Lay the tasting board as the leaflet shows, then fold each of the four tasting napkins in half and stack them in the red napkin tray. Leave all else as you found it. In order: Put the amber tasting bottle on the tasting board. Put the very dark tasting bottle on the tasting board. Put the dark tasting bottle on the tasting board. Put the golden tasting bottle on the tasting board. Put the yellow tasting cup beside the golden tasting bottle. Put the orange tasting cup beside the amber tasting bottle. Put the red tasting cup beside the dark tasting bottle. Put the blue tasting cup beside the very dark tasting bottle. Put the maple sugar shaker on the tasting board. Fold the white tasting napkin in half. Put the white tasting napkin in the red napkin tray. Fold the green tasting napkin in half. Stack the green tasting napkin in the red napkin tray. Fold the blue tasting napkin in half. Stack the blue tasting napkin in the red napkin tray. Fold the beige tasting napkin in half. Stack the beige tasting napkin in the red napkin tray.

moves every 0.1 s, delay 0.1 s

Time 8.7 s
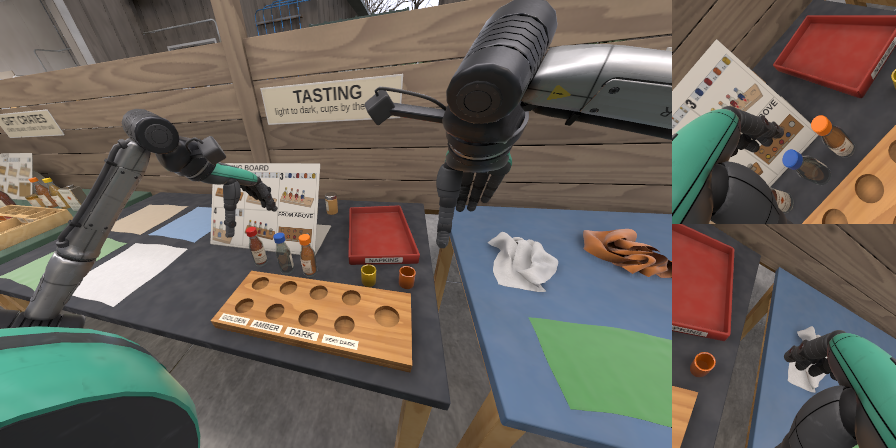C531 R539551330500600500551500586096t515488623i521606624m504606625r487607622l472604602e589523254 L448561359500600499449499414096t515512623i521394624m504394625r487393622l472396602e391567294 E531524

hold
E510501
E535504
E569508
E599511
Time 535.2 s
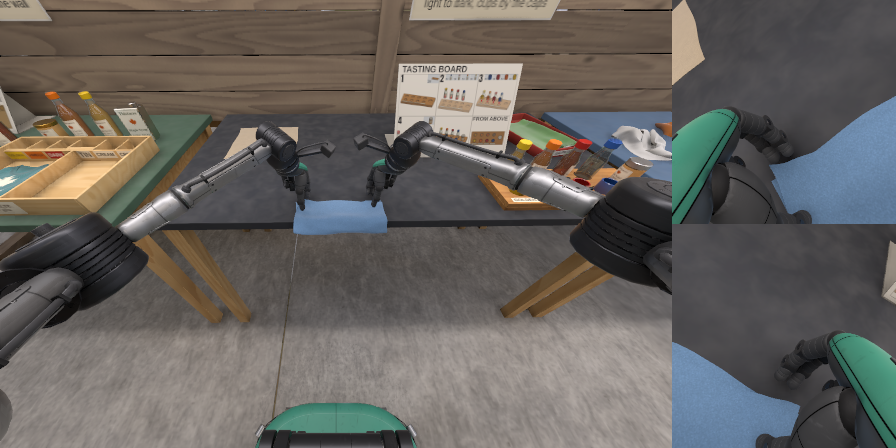C547 R526609379483597483500518598051t515514625i523579625m506580625r490541564l478540558e584550294 L475610375505598482500482402052t515486624i524420625m506419625r490459565l478460557e419563293 E500538

R500490499503500501500l500500501 L500490500503500500500t500499500m500501500
R500487497504500500500r500499501 L500487498504500500500
R500485496505500500500r500499501 L500485497505500500500e490494498
R500486495504500500500 L500486496504500500500l501501501
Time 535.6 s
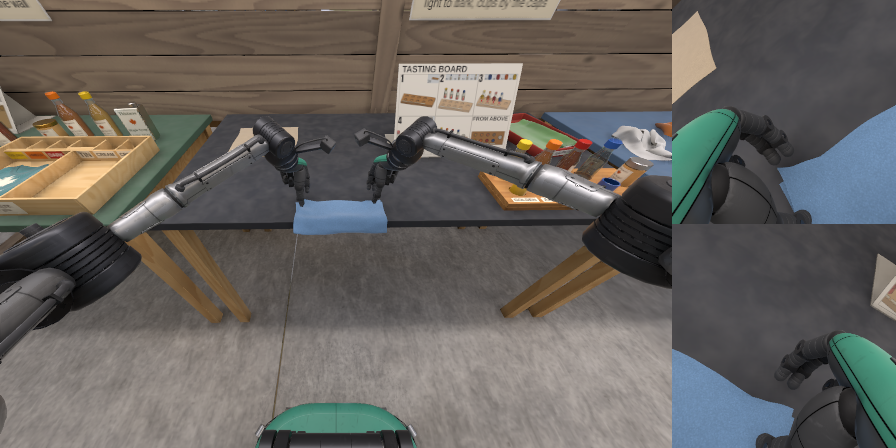C547 R526604378483598488500512599050t515514625i523579625m506580625r490541566l478539559e586549292 L475606375505599487500487401050t515486624i524420625m506420625r490459566l478460559e417563293 E500538

R500490496503500500500 L500489497503500500500
R499495498 L500494499
hold
hold
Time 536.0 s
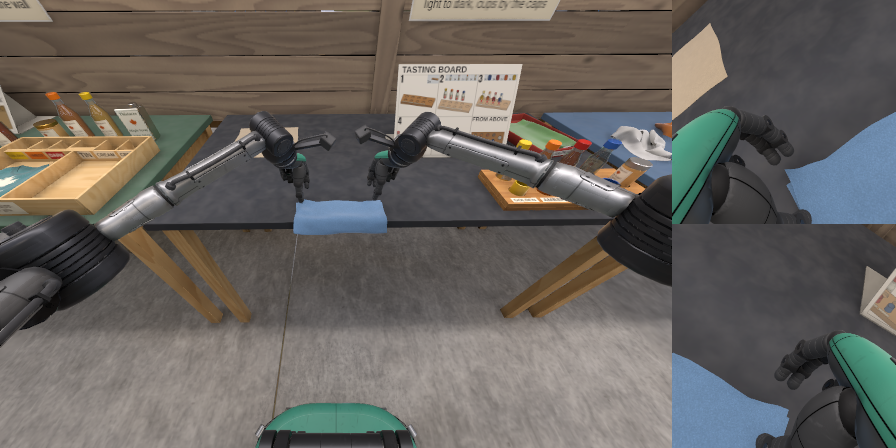C547 R526601377483598492500508600050t515514625i523579625m506580625r490540566l478539559e589548291 L475602375505599491500491400050t515486624i524420625m506420625r490459566l479461560e414561292 E500538

hold
R501498493503500500500 L500498493504500500500
R501496486507500500500 L500496486507500500500
R501495479510500500500 L500495480510500500500
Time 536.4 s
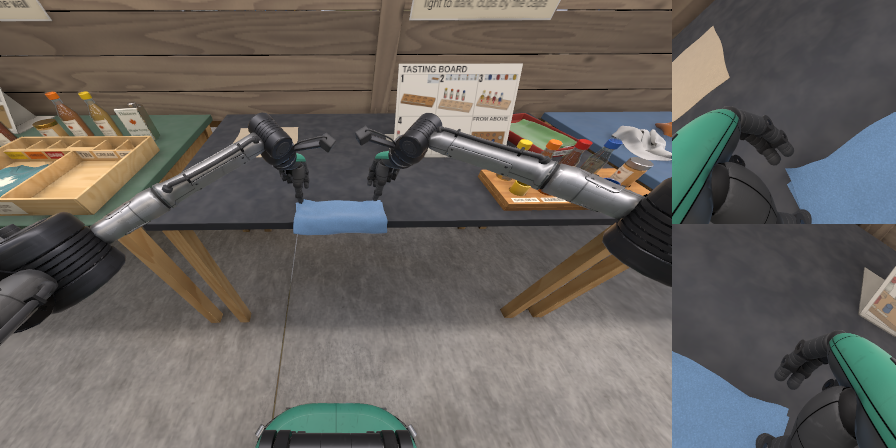C547 R526601375483598495500505600050t515514625i523579625m506580625r490540566l478539559e590548290 L475602373505600494500494400050t515486624i524420625m506420625r490459566l479461560e413561291 E500538

R500495476512500500500 L500495477512500500500
R500497475513500500500e523501482 L500496477513500500500
R500498476513500500500e520502483 L501497478513500500500
R500499478513500501500e517505483 L501499479513500501500
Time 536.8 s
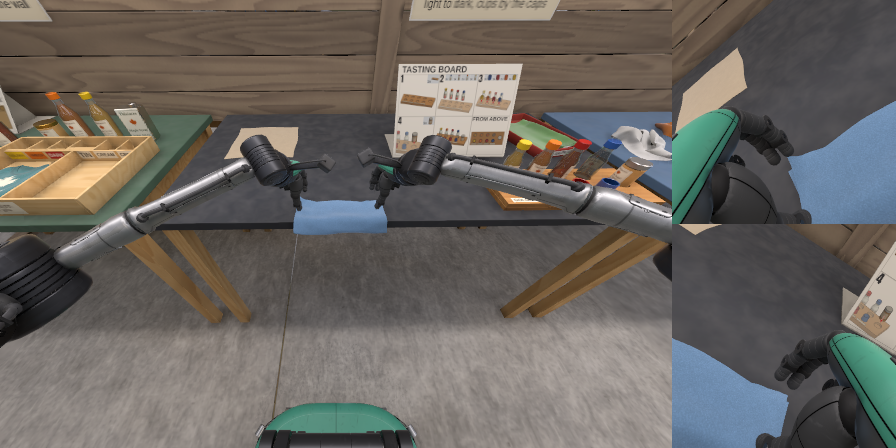C547 R526599367483598513501487599050t515514625i523579625m506580625r490540566l478539559e600548284 L475600365505599513500513401050t515486624i524420625m506420625r490459566l479461560e404564285 E500538

R500501480513499501500 L501500481513500501500
R500501481512499501500 L501502482512500502500
R500503482511500501500 L501503483511499502500
R500503483511500501500 L501503484510499502500
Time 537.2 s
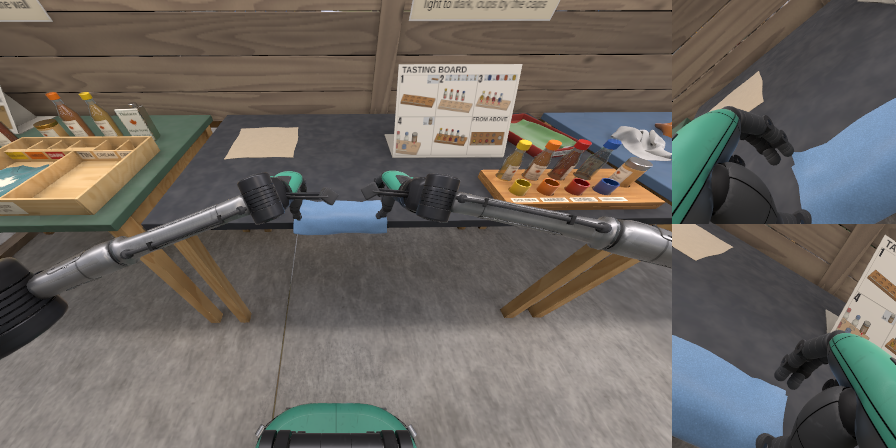C547 R526599359482593531500468595050t515514625i523579625m506580625r490540566l478539559e607551276 L475600357503595531500531405050t515486624i524420625m506420625r490459566l479461560e398568279 E500538

R500504483511499502500 L501504484510499502500
R500504484511499502500 L501504485511499502500
R500505485511499502500 L501505486511499503500
R500505487511499501500 L501505488510498503500e499506495
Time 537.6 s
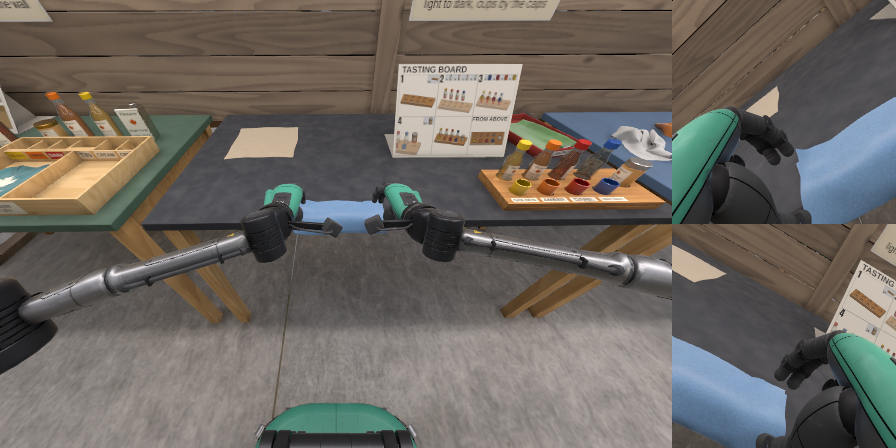C547 R526600352480586546500453588050t515514625i523579625m506580625r490540566l478539559e610556270 L476601351500589546500546411050t515486624i524420625m506420625r490459566l479461560e396571275 E500538

R500506489511499501500 L501506489510498503500e500506496
R500506490511499502500 L501506490511498503500
R500507491511499502500e502508493 L502507491512498502500
R500508493511499502500 L502507494512498502500
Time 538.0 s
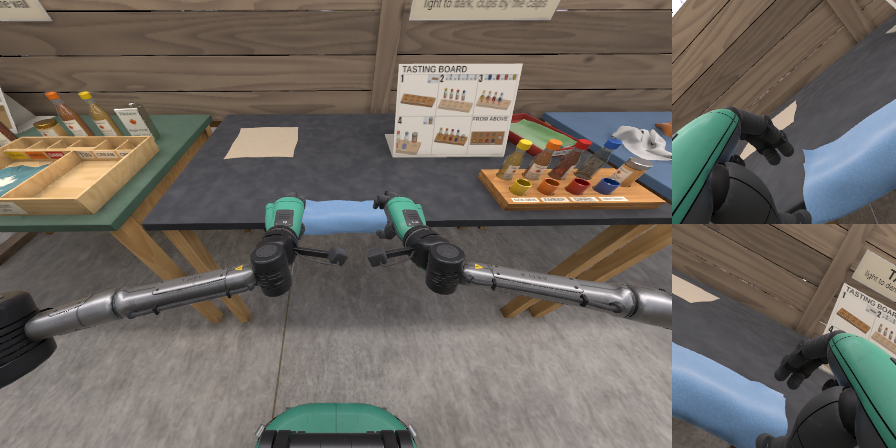C547 R526602348477577559500439579050t515514625i523579625m506580625r490540566l478539559e612560265 L476603347495580559500560420050t515486624i524420625m506420625r490459566l479461560e396574272 E500538

R500508496511499501500 L501509496513498503500
R500509498511499501500 L501510497513498503500
R500511499511499502500 L502511497514498502500
R501512499510499502500 L502513498514498502500
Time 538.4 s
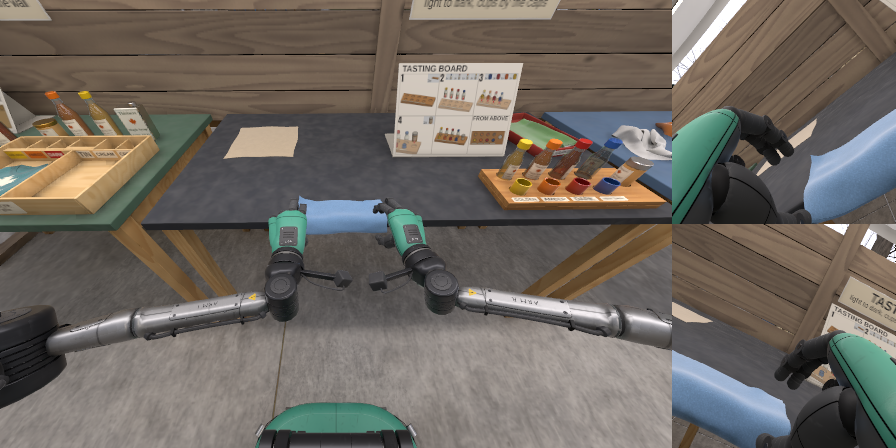C547 R526605347475566571500427568050t515514625i523579625m506580625r490540566l478539559e612564263 L476606346491567573500574432050t515486624i524420625m506420625r490459566l479461560e398579270 E500538

R501513499510499501500 L501514498514497502500e512511500
R500515500510499501500 L501515498514497502500
R500516500509498501500 L501516499515497502500
R500516501509498501500 L501518499514497502500
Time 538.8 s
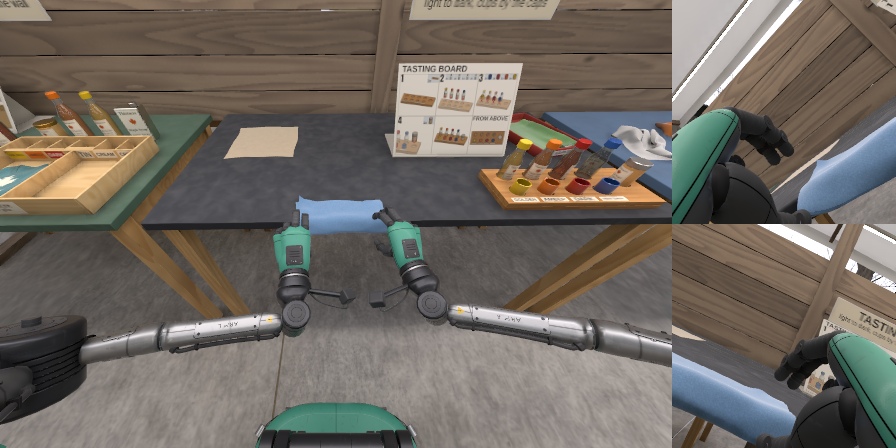C547 R526611347472555579500418557050t515514625i523579625m506580625r490540566l478539559e609569262 L476612345486550585500586450050t515486624i524420625m506420625r490459566l479461560e403584269 E500538

R500516501508499501500 L502517499513497501500
R500515501506499501500 L501515499511497501500
R500511501505499501500 L501511499509498501500
R500506500 L500506500
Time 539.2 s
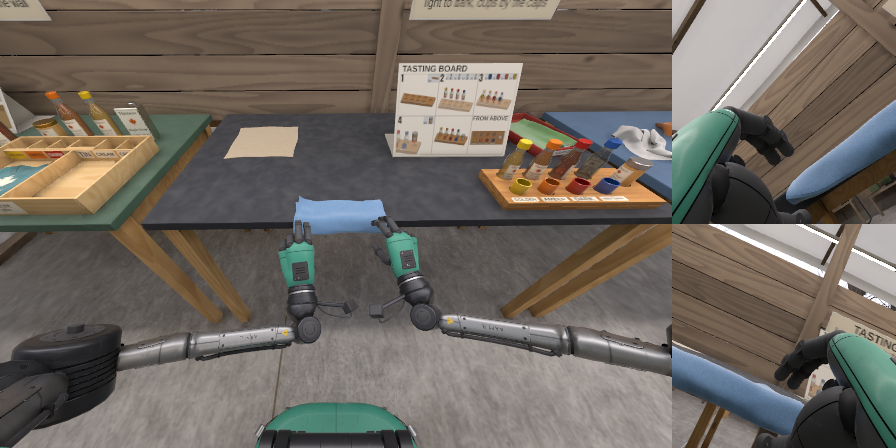C547 R526617347470546584500412548050t515514625i523579625m506580625r490540566l478539559e606574263 L477618345481533592500594466050t515486624i524420625m506420625r490459566l479461560e410590269 E500538

L500502500
L500500500500500500500
hold
hold
R500500505e498497505 L500499505
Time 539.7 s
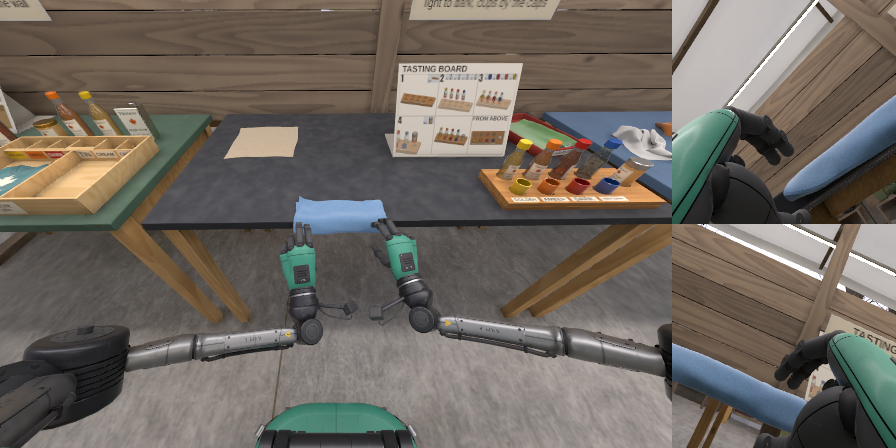C547 R526618347469544584500412547050t515514625i523579625m506580625r490540566l478539559e605576263 L477619345481531593500595469050t515486624i524420625m506420625r490459566l479461560e412591269 E500538

R500502511 L499499511
R500503516 L499498516
R500503517 L500499517
R500501517 L500498517
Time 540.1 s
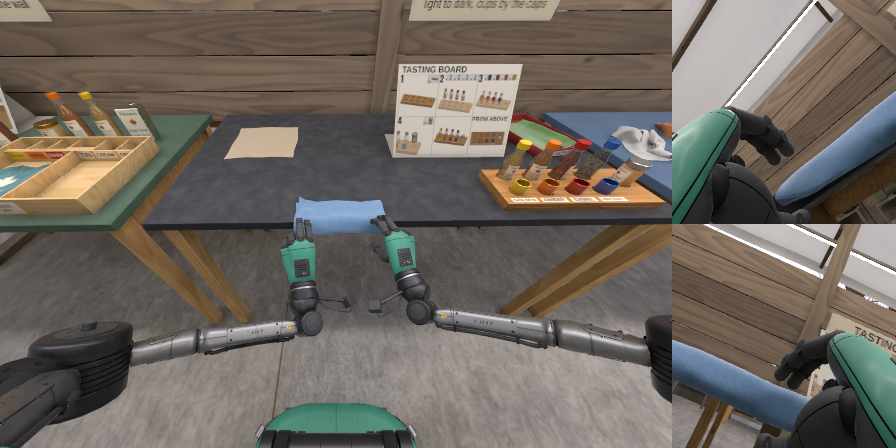C547 R526619353469544584500412547050t515514625i523579625m506580625r490540566l478539559e603576265 L477619350481531593500595469050t515486624i524420625m506420625r490459566l479461560e414591270 E500538

R500499516 L500497515
R500498513 L500497512e503496507
R500497510 L500497509
R500496505 L500495505
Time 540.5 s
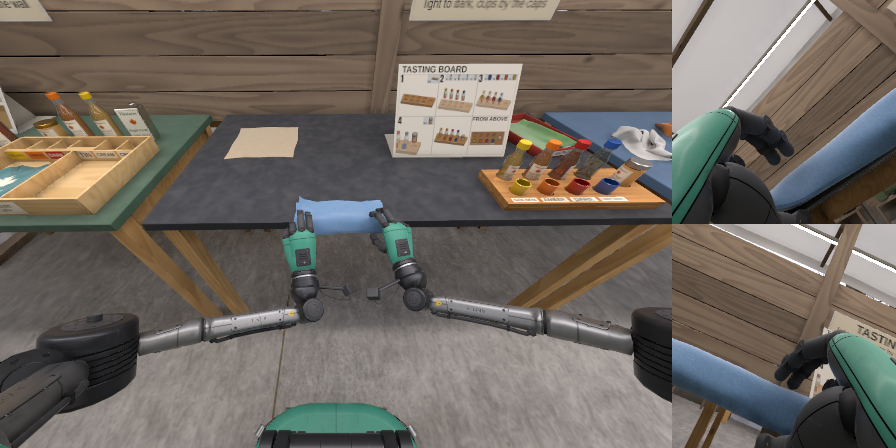C547 R526619359469544584500412547050t515514625i523579625m506580625r490540566l478539559e601576268 L477618357481531593500595469050t515486624i524420625m506420625r490459566l479461560e415590272 E500538

R500493501 L500494502
R500491499 L500493500
R500490500 L500492500
R500490499 L500492499
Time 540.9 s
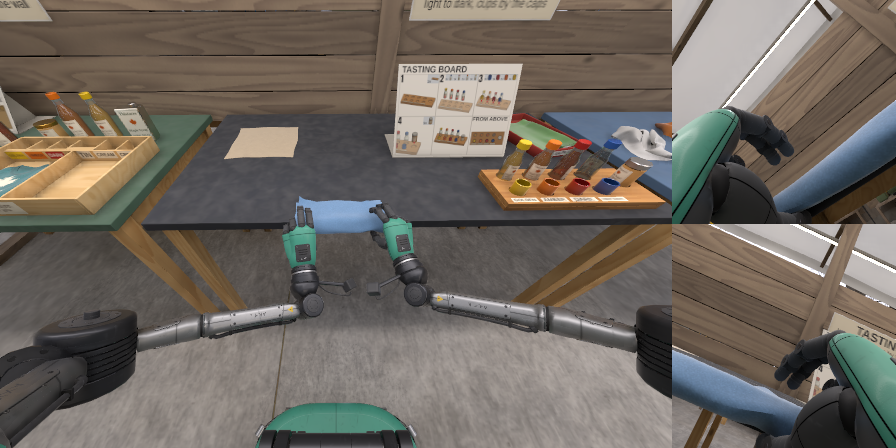C547 R526616360469544584500412547050t515514625i523579625m506580625r490540566l478539559e601575268 L477615357481531593500595469050t515486624i524420625m506420625r490459566l479461560e415589273 E500538

R500491499 L500493499
R500492498 L500494498
R500493497 L500494497
R500493497 L500494497
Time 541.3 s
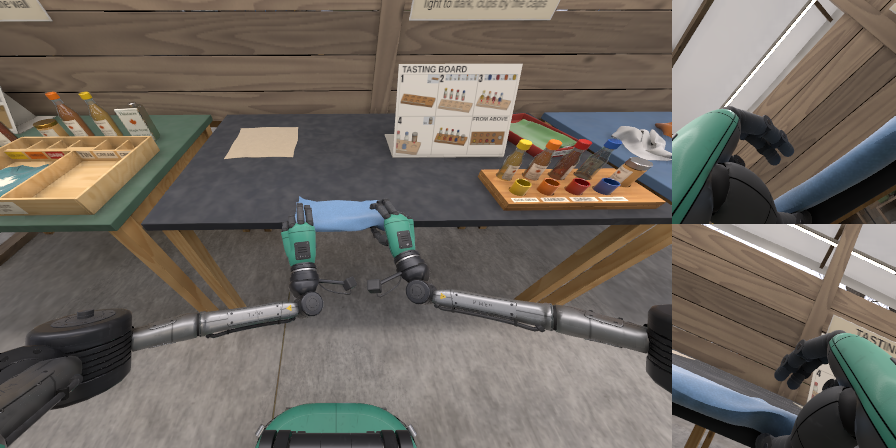C547 R526612359470544584500412547050t515514625i523579625m506580625r490540566l478539559e603574268 L477613357481531593500595469050t515486624i524420625m506420625r490459566l479461560e414588273 E500538

R500493497 L500495498
R500495498 L500496498
R500496499 L500497499
hold
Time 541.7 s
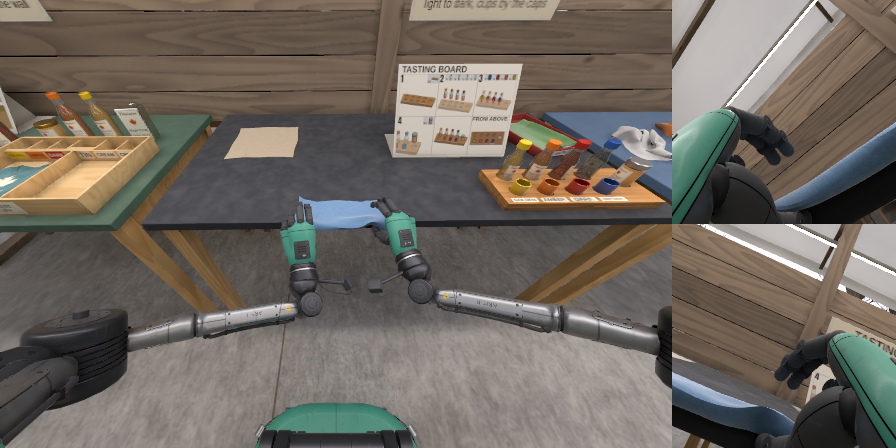C547 R526610358470544584500412547050t515514625i523579625m506580625r490540566l478539559e604573267 L477611356481531593500595469050t515486624i524420625m506420625r490459566l479461560e413588273 E500538

hold
hold
R500501499t500505500i500495500m500495500 L500501499t500495500i500505500m500505500
hold
R500502499t500505500i500495500m500495500 L500502499t500495500i500505500m500505500
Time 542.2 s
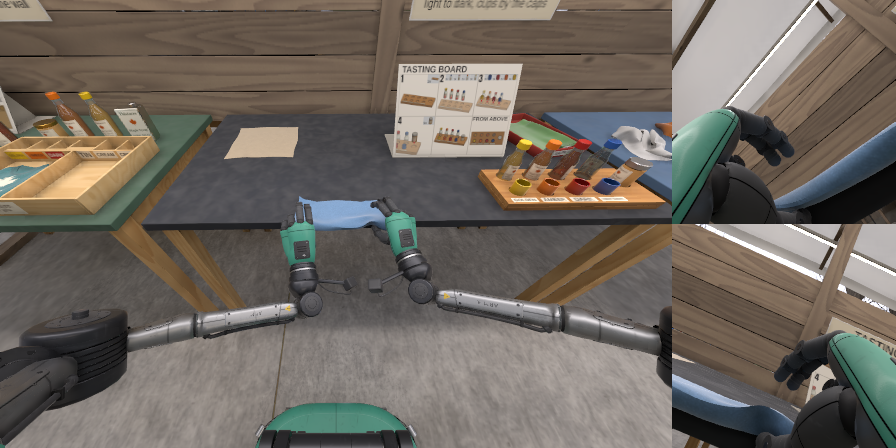C547 R526610358470544584500412547046t515516625i523577625m506577625r490540566l478539559e604573267 L477611356481531593500595469045t515483624i524423625m506423625r490459566l479461560e412588273 E500538

R500502499t500505499i500495500m500495500 L500502499t500496500i500505500m500505500
R500502498t500505499i500495500m500495500 L500502499t500496500i500505500m500505500
R500502498t500505500i500495500m500495500 L500502499t500496500i500505500m500505500
R500502499i500495500m500495500e500498503 L500502500t500496500i500505500m500505500
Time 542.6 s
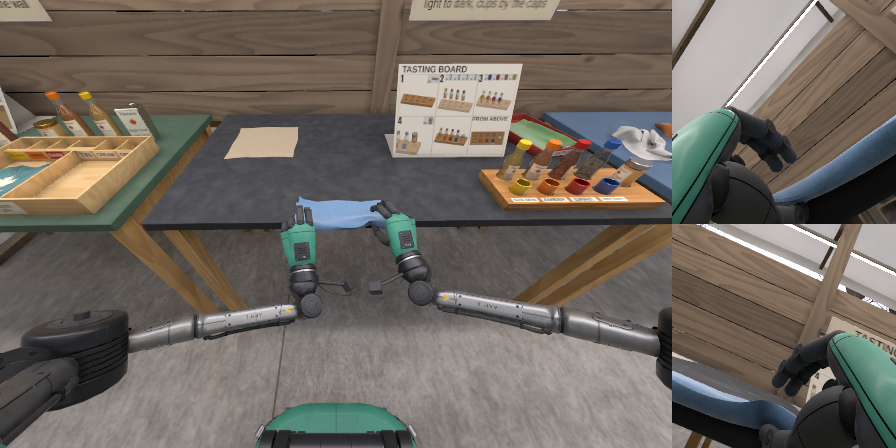C547 R526611357469544584500412547033t516522624i523571625m506571625r490540566l478539559e604573266 L477612356481531593500595469034t515478625i524429625m506429625r490459566l479461560e413588273 E500538

R500502499t499503500i500495500m500495500 L500502500t500495500i500505500m500505500
R500501499t499504500i500495500m500495500 L500502500t500495500i500505500m500505500
R500502499t500505500i500495500m500495500 L500502499t500495500i500505500m500505500
R500502499t500505500i500495500m500495500 L500502499t500495500i500505500m500505500
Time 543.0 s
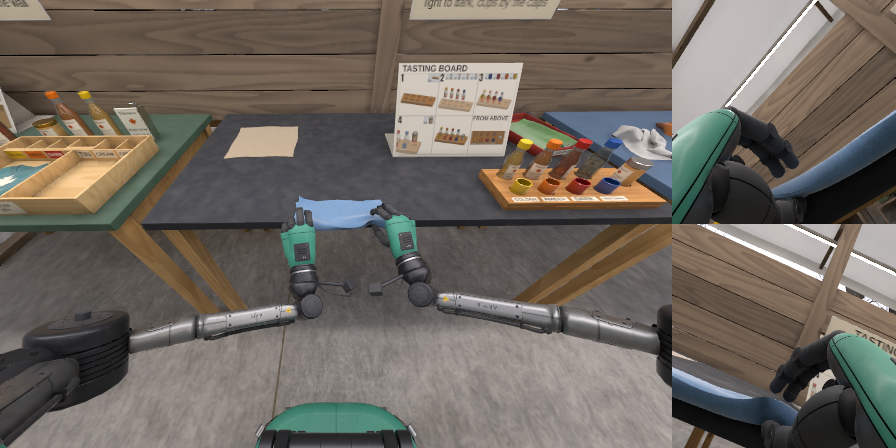C547 R526612357469544584500412547023t515527624i523564625m506564625r490540566l478539559e604573267 L477613355481531593500595469022t515473625i524435626m506435625r490459566l479461560e413588273 E500538

R500502499t500505500i500495500m500495500 L500502499t500495500i500506500m500505500
R500501499t500505500i500495500m500495500 L500502499t500495500i500506500m500505500
R500502499t500505500i500494500m500495500 L500502499t500495500i500506500m500505500
R500502499t500505500i500494500m500495500 L500502499t500495500i500506500m500505500
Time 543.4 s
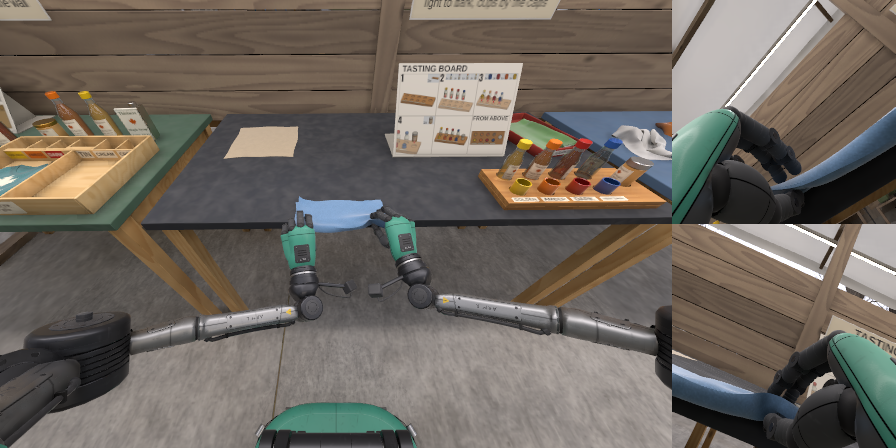C547 R526612356469544584500412547011t515533625i523558626m506558625r490540566l478539559e604573267 L477614355481531593500595469010t515467625i524443626m506442625r490459566l479461560e413589272 E500538

R500502499t499505500i500494500m500495500 L500502499t500495500i500506500m500505500
Rt499505500i500494500m500495500 Lt500495500i499506499m500505500
Rt500506500i500493499m500495500 L500501500t500494500i499507499m500505500
Rt500507499i500494498m500494499 Lt500493500m500506500
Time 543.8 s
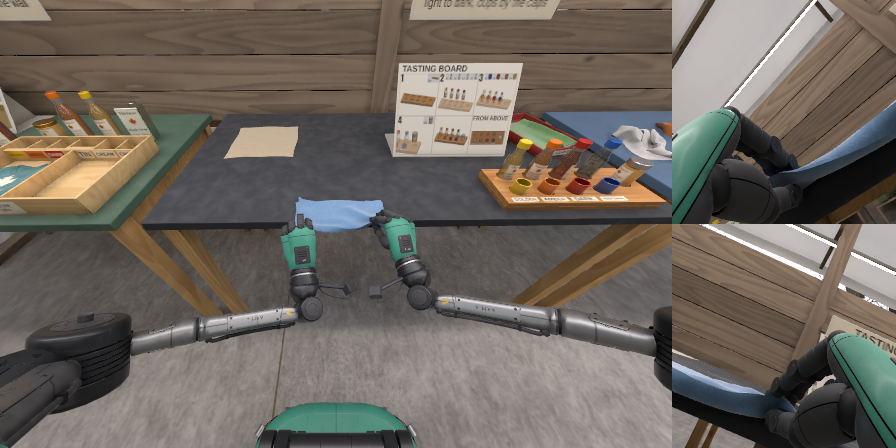C547 R526613356469544584500412547001t515536625i524552626m506553626r490540566l478539559e604573267 L477614355481531593500595469000t515463625i524448626m506447626r490459566l479461560e413589272 E500538

Rt500509499m500494499 Li499504499m500505499
Rt501510497i499497499m500496498 L500499500t501482494i497508497m499508496r500500498l500499499
Rt503524492i497492497m499491495r500500498l501500498 Lt503469488i496513495m498513492r500500497l500500497
Rt504534485i495487494m498485491r500500497 Lt504462481i494518491m498517489l501500497
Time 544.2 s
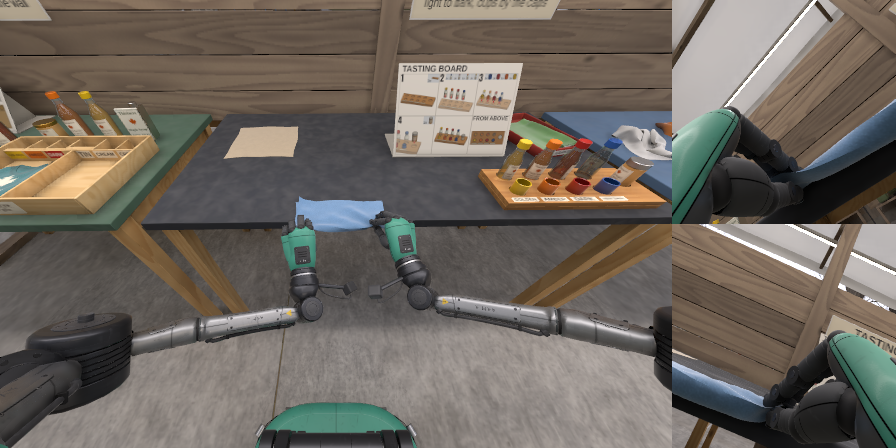C547 R526613356469544584500412547000t514537626i524548625m507550626r490540566l478539559e604573267 L477614355481531593500595469000t515463626i524449626m506449627r490459565l479461559e413589272 E500538

Rt505537482i494485492m497483490r500500497l501500497 Li494518492r500500497l501500497
Rr500500497 Lt504463482r500500497l501499497
Ri494485493r500500497l501500498
Rr500500497l500500498 Lr500500497l500500498
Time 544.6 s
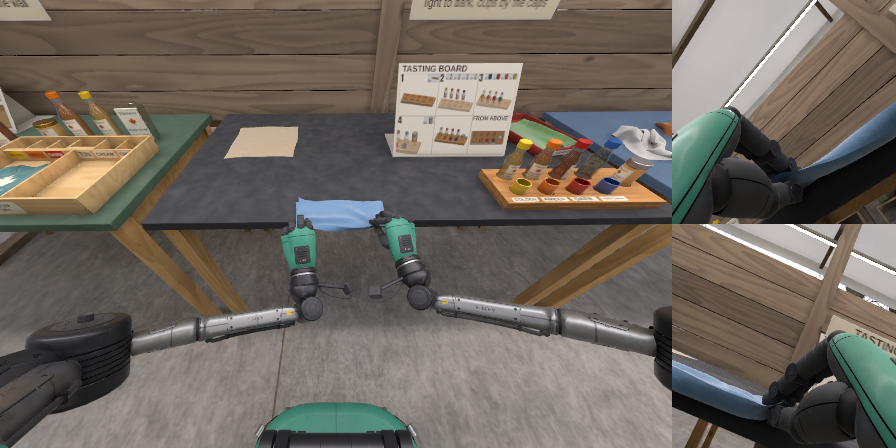C547 R526613356469544584500412547000t514539625i525547625m507550626r490540562l479540556e604573267 L477614355481531593500595469000t515462626i523449626m506450625r491460561l479460555e413589272 E500538

Rr500500497l500500498 Li495519491l500500498
Rl500500498 Lr499500497l500500498
Rr500501497l500501498 Ll500499498
R500498500l500501498 L500499500r500499498
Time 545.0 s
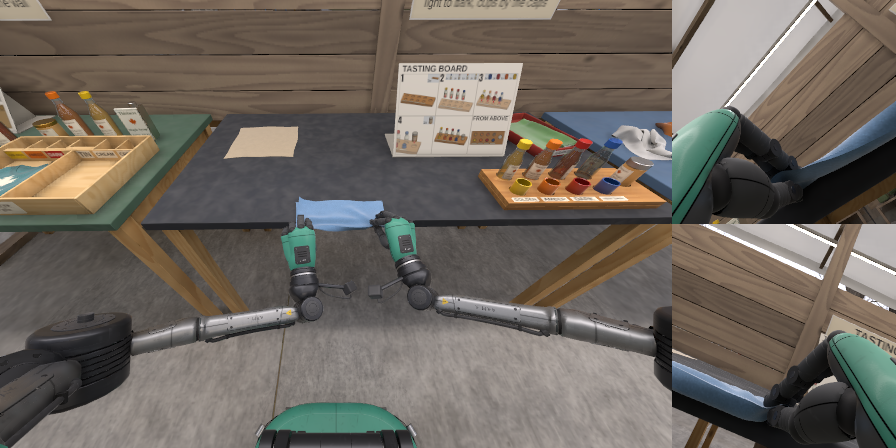C547 R526613356469544584500412547000t514539625i523547625m507550626r490540559l479540553e604573267 L477614355481531593500595469000t515462626i524449626m506450625r490460558l479460553e413589272 E500538

R499496500499500500500 L500496500499500500500l500499499
R499493500498499499500r500501499l500501499 L500492501498500500500r500499499
R499489500498499499500l500501499 L500487501496499500500r499499499l500499499e495493504
R500486501497500500500r500501499 L500484501495499500500
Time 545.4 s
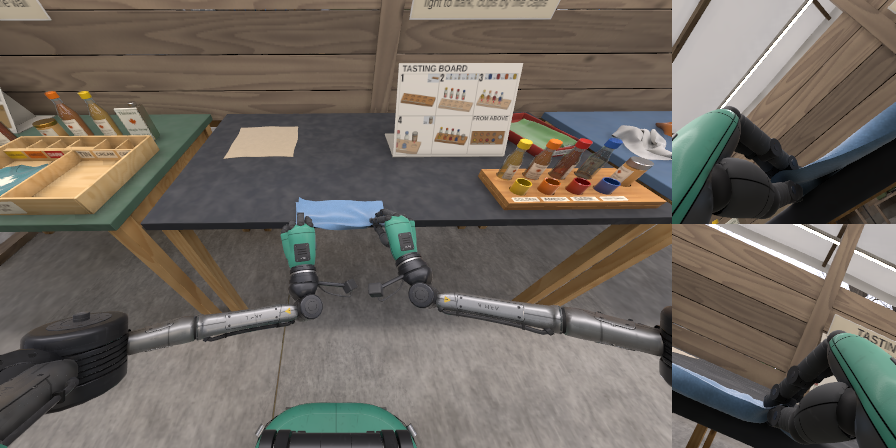C547 R526611356469546583499413548000t514539625i523547625m507550626r490541557l478541552e605572267 L477612355481533593500594467000t515462626i524449626m506450625r490459557l479459551e413588272 E500538

R500485500496500500500r499501499 L500483502495499500500r500499499
R500484500496499499500r499501499 L500483503495499500500r500498499
R499483501496499499500r500502499 L500482503494499501500
R499482502496500499500 L500480504494500501500
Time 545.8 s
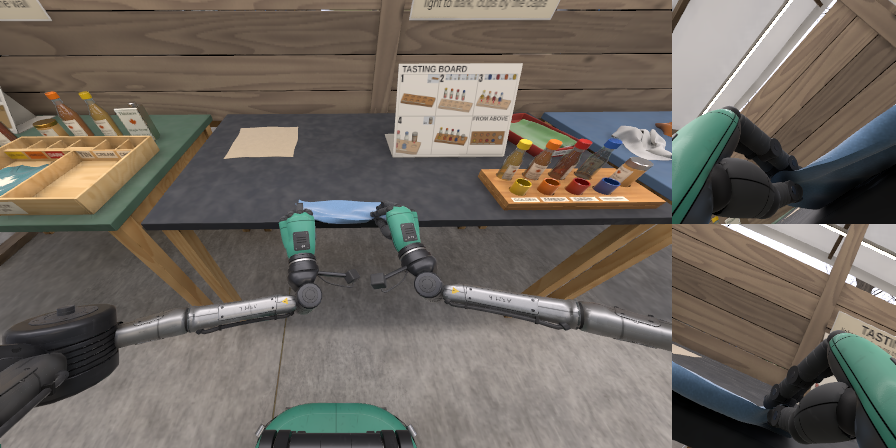C547 R525605356469551580499415553000t514539625i523547625m507550626r490542556l478542551e607569266 L477606356479540589500591459000t515462626i524449626m506450625r490457556l478458551e410585274 E500538

R499481503495500499500r500501500 L500479505494500500500
R500480504495499499500 L500479506494499500500
R500479505495499499500 L500479506493499500500e498490507
R500478507495500499500 L500478507492499500500e498489509
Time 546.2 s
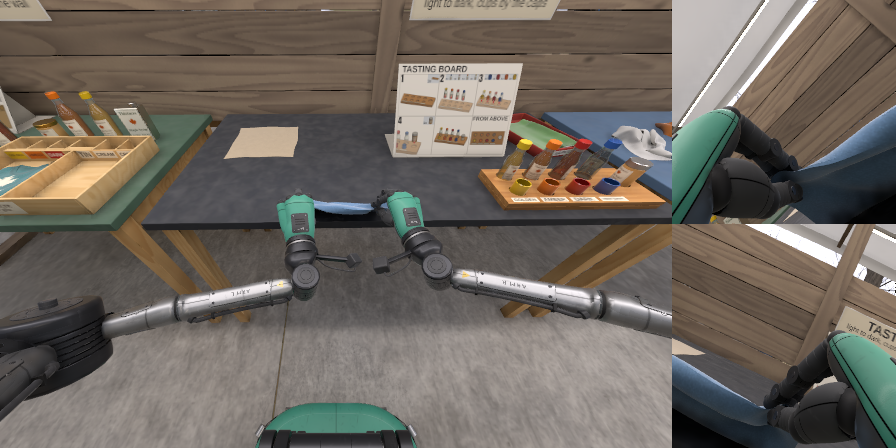C547 R525598358470557576497419559000t514539625i523547625m507550626r490543556l478542551e610565266 L477597358478548585500587451000t515462626i524449626m506450625r490457556l478458551e408583275 E500538

R500478508494500499500 L500477509492499500500
R500478509494499499500e503483506 L500477510492499500500
R500476510494499499500 L501476510492499500500
R500476510493500499500 L500476510491499500500
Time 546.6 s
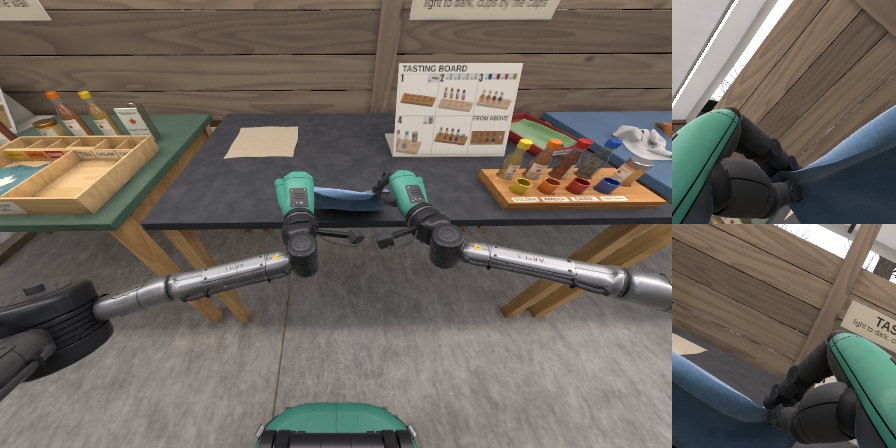C547 R525588361470564571496425566000t514539625i523547625m507550626r490543556l478542551e611558267 L477588362477558578501581441000t515462626i524449626m506450625r490457556l478458551e407578279 E500538

R500477509493500499500 L500477509492499500500
R500478509494499499500 L500479509493499500500
R500481508495499500500 L500481509493499500500
R500485507497500500500 L500486507495499500500e504490508
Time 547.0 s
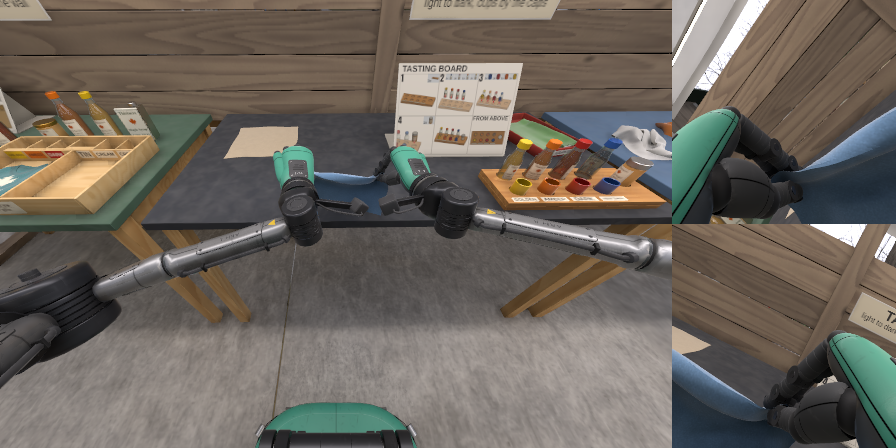C547 R525579365470570564494431573000t514539625i523547625m507550626r490543556l478542551e612552270 L477579366476567571502573432000t515462626i524449626m506450625r490457556l478458551e409574283 E500538

R500492503
L500498500499500500500
hold
hold
